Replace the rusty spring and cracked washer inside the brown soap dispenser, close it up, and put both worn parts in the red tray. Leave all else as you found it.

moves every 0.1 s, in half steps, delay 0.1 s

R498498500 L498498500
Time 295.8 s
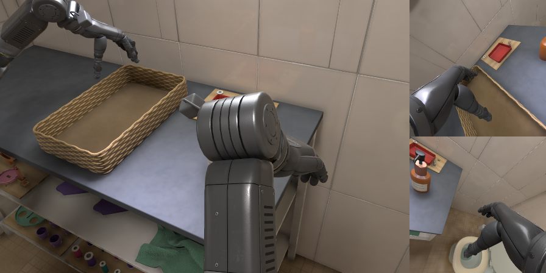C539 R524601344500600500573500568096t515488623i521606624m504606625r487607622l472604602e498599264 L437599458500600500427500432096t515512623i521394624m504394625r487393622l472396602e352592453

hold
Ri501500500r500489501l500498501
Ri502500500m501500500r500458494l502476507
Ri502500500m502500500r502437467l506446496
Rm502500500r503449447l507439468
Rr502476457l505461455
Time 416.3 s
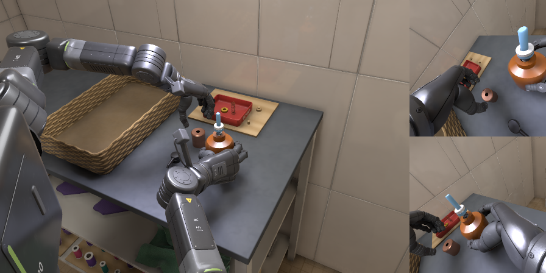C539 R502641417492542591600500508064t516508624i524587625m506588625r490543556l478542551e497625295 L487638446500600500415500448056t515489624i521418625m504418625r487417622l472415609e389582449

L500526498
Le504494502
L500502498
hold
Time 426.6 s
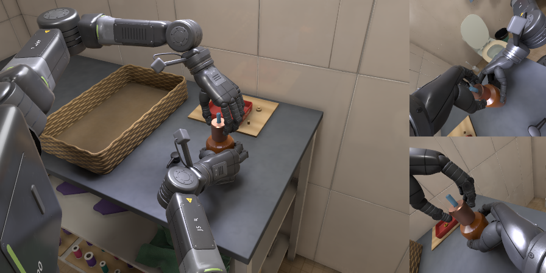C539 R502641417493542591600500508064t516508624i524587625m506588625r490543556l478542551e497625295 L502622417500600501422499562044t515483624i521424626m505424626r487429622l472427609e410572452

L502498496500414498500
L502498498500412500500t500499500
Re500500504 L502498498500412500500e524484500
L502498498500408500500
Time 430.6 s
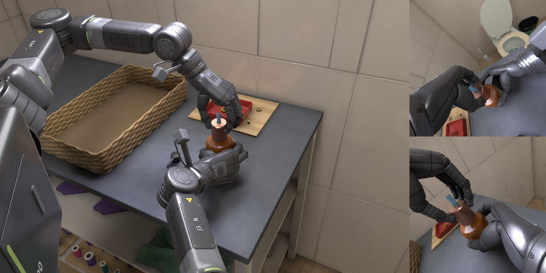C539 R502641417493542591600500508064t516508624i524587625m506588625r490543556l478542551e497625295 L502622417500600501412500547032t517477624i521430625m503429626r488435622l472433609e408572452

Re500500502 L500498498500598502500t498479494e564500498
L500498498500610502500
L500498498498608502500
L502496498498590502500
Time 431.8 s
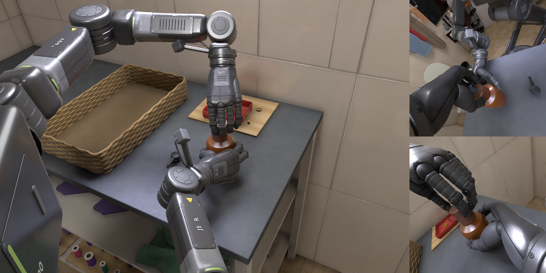C539 R502641417493542591600500508064t516508624i524587625m506588625r490543556l478542551e497625295 L502622418501600499506501600032t516476624i521430625m503429626r488435622l472433609e431571450

L498498496500460502500t500501500i500499500m500499500
L498498496500434502500t501501500m500499500r500498500l500498500
L498498496502412500500t501501500i500498500m500498500r500497500l500497500
L499496494502400500500t501501500i500498500m500497500r500497500l500496500
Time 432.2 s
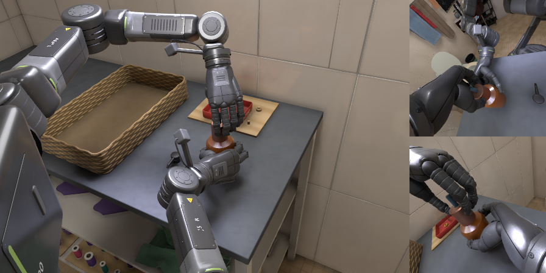C539 R502641417492542591600500508064t516508624i524587625m507588625r490543556l478542551e497625295 L502622418500600500480500598036t516479624i522428626m504428626r487434622l472433609e425571451

L501496494500400500500t500504500i500495500m500495500r500494500l500494500
L501496494498404500500t500505500r500490500l500490500
L500498496498410500500t499503500
L500498496500410500500
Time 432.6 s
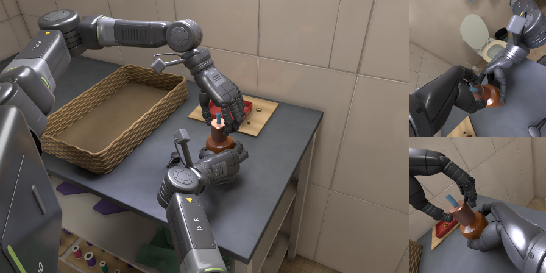C539 R502641417492542591600500508064t516508624i524587625m507588625r490543556l478542551e497625295 L502622417500600501422499562044t516482624i522424626m504423626r487427622l472425609e410573452

L500498496500412500500e486498501
L502496498500412498500
L502496498500412500500
Re500502504 L502498498500406500500e548480500
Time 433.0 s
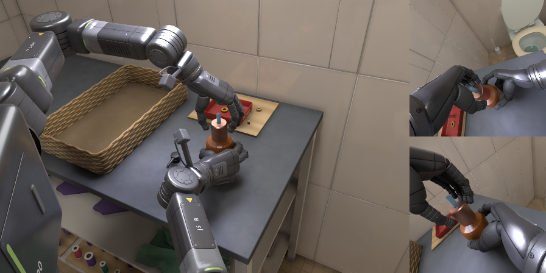C539 R502641417492542591600500508064t516508624i524587625m506588625r490543556l478542551e497624295 L502622417500600500400500505046t515483624i522423626m504423626r487422622l472421609e407573452

L504498498500400500500
L504498500502394500500
L502498500502392500500e606462481
L502498500502390500500
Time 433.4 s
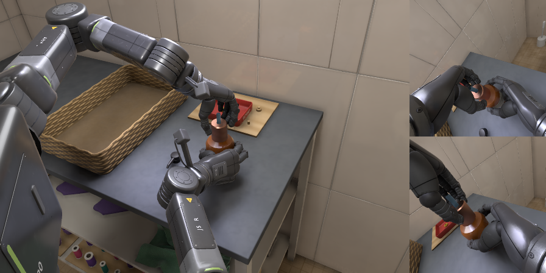C539 R502641417492542591600500508064t516508624i524587625m506588625r490543556l478542551e497624295 L502622417500600499420500440046t515483624i522423626m504422626r487422622l472421609e420569451

L502496502500390502500
L500498500500390502500e598466459
L498498500500388502500e589442448
L498496500502400502500e569438450
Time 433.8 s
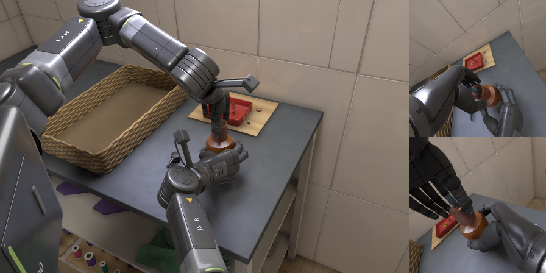C539 R502641417492542591600500508064t516508624i524587625m506588625r490543556l478542551e497625295 L503622417501600499485499401046t515483624i522423626m504422626r487422622l472421609e442562445

L498496500500420502500e548456460
L498496500500446502500e528474474
hold
hold
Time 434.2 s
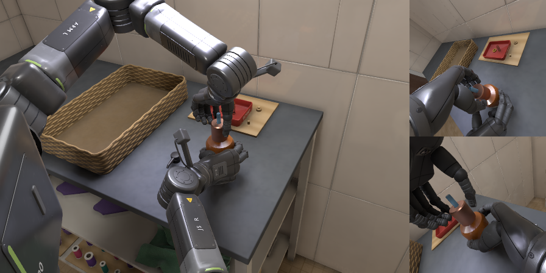C539 R502641417492542591600500508064t516508624i524587625m506587625r490543556l478542551e497624295 L503622418500600500542500409046t515483624i522423626m504422626r487422622l472421609e453552437

L498498498500500500500
hold
Lt500497500i499503500m500504500r500503500l500504500
L498498498500504500500t500494500i499505500m500506500r500505500l500506500
L498498498500510500500i500506500m500506500r500506500
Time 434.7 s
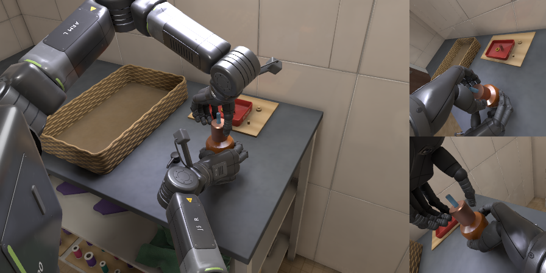C539 R502641417492542591600500508064t516508624i524587625m506588625r490543556l478542551e497624295 L503622418500600500544500410040t515481624i521425626m504426626r487425622l472424609e453552437

L498496498500510500500t500496500i500506500m500506500r500506500l501506500
L498496496500510500500t500501500i500506500m500506500r500506500l501506500
L498498496500514500500t500496499i500503499m500502499r500506500
L500498496500524500500t500486497i500506498m501503498
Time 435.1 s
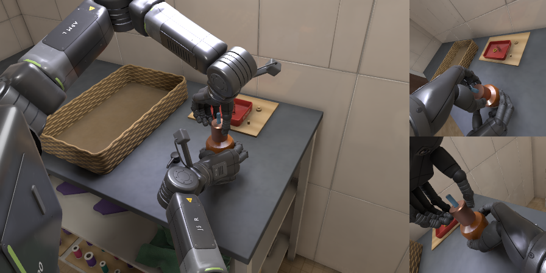C539 R502641417492542591600500508064t516508624i524587625m506588625r490543556l478542551e497624295 L502622418500600500538500407035t516480624i521429626m503430626r487431622l473430609e452552437

L500498496500546500500t501478494i500510497m501504497
L500496496500568498500t501478494i500512497m501506498e456494522
L498496498500592498500i499513497m500508498r500501500l500501500
L498496498500612500500t501480495
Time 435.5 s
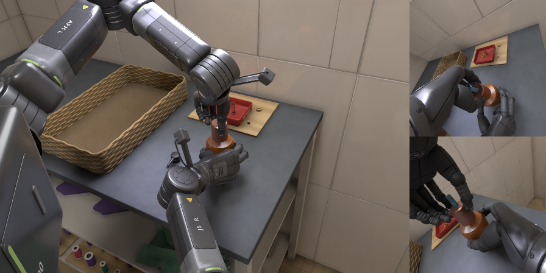C539 R502641417492542591600500508064t516508624i524587625m507588625r490543556l478542551e497624295 L503622417500600500501500400032t516476624i522429625m504429625r488434622l473432609e447552440

L498498496500620500500
L496498496500620500500m501507498
L496496496500614500500
L496498496500610498500
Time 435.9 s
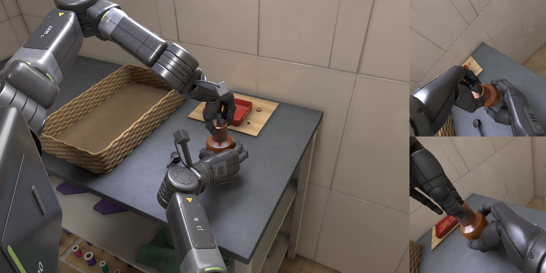C539 R502641417493542591600500508064t516508624i524587625m506588625r490543556l478542551e497624295 L502622417499600500427499432032t516476624i521429625m503429625r488435622l473432609e427559449

L498498496500602498500
L498496496500592500500
L498498496500588500500
L498498498500586500500
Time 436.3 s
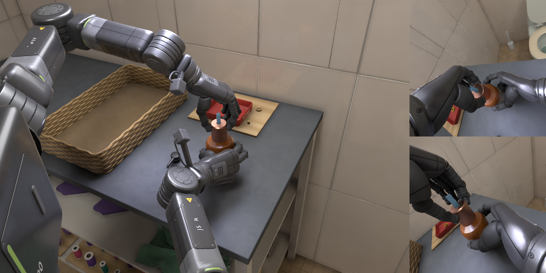C539 R502641417493542591600500508064t516508624i524587625m506588625r490543556l478542551e497625295 L502622417499600500400499495032t516477624i521429625m504429625r488435622l473433609e409569452

L498498500500586498500
L498498498500584500500
L498498498500588500500
Re497500506 L498496498500592500500e546500500
